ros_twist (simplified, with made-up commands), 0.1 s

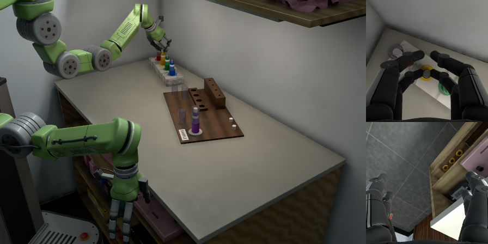R 580 -237 840, 0 0 -100, 0 100 0, 126, tips 18 -74 147, 18 74 147, -18 74 147, -18 -74 147. L 319 817 930, 22 57 -79, 94 -35 0, 9, tips 18 12 146, 18 -12 147, -18 -12 145, -18 12 145. Base. Camera 920 -890 1556, -25 83 -51, 96 28 -1

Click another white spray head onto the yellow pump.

right_twist: {linear: {x: 0.000, y: 0.000, z: 0.000}, angular: {x: 0.00, y: 0.00, z: 0.00}}
right_gripper: {position: 0.126}
right_thumb: {thumb_x: 0.000, thumb_y: 0.000, thumb_z: 0.000}
right_index: {index_x: 0.000, index_y: 0.000, index_z: 0.000}
right_middle: {middle_x: 0.000, middle_y: 0.000, middle_z: 0.000}
right_ring: {ring_x: 0.000, ring_y: 0.000, ring_z: 0.000}
left_twist: {linear: {x: -0.002, y: -0.003, z: -0.003}, angular: {x: 0.00, y: 0.00, z: 0.00}}
left_gripper: {position: 0.009}
left_thumb: {thumb_x: 0.000, thumb_y: 0.000, thumb_z: 0.000}
left_index: {index_x: 0.000, index_y: 0.000, index_z: 0.000}
left_middle: {middle_x: 0.000, middle_y: 0.000, middle_z: 0.000}
left_ring: {ring_x: 0.000, ring_y: 0.000, ring_z: 0.000}
cmd_vel: {linear: {x: 0.000, y: 0.000}, angular: {z: 0.00}}
